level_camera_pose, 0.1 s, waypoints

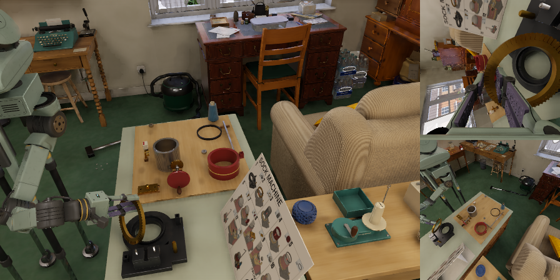R -291 761 725, 72 43 55, -35 90 -26, 23. Base. Camera 942, -3 59 81, 100 5 0
R427690431572543555465590474023 B500500500

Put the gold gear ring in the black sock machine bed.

R427690431571544555465590474000
